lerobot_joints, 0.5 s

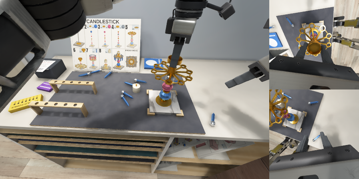R joints 126 81 -110 122 -81 76 10, 408 -296 190, 36 23 -90, 52 -85 0, 42. L joints 113 -12 -94 51 -67 97 -47, 458 -108 232, 0 0 -100, -94 35 0, 45. Torso joints 335. Base. Head 3 44. Camera 122 4 412, 72 4 -69, 6 -100 0
{"right_j1.pos": 126.3, "right_j2.pos": 81.0, "right_j3.pos": -110.0, "right_j4.pos": 121.8, "right_j5.pos": -80.9, "right_j6.pos": 75.7, "right_j7.pos": 9.6, "right_grip.pos": 38, "left_j1.pos": 112.5, "left_j2.pos": -12.4, "left_j3.pos": -93.8, "left_j4.pos": 50.6, "left_j5.pos": -67.3, "left_j6.pos": 97.4, "left_j7.pos": -46.6, "left_grip.pos": 41, "t1.pos": 334.6, "forward.pos": 0.0, "left.pos": 0.0, "turn_left.pos": 0.0, "pan.pos": 3.3, "tilt.pos": 43.9}

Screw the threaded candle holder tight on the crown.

{"right_j1.pos": 126.3, "right_j2.pos": 80.9, "right_j3.pos": -110.0, "right_j4.pos": 121.7, "right_j5.pos": -80.9, "right_j6.pos": 75.7, "right_j7.pos": 9.7, "right_grip.pos": 38, "left_j1.pos": 109.6, "left_j2.pos": -11.8, "left_j3.pos": -88.5, "left_j4.pos": 51.1, "left_j5.pos": -73.0, "left_j6.pos": 99.6, "left_j7.pos": -110.2, "left_grip.pos": 33, "t1.pos": 334.7, "forward.pos": 0.0, "left.pos": 0.0, "turn_left.pos": 0.0, "pan.pos": 3.2, "tilt.pos": 43.9}
